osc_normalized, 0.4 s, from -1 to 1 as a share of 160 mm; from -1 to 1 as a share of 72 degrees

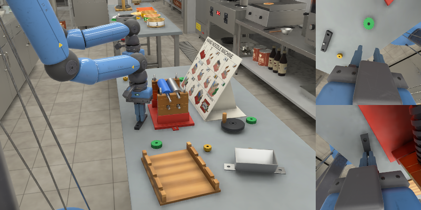R 449 -21 26, 0 0 -100, 80 -60 0, 6. L 517 234 103, 0 0 -100, -93 -38 0, 36. Base. Camera 103 -1089 600, 33 84 -42, 92 -38 -4

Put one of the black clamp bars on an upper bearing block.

[0.010, -0.017, 0.373, -0.001, -0.011, -0.042, 1.00, 0.000, 0.000, 0.000, 0.000, 0.000, 0.000, 0.23, 0.000, 0.000, 0.000]
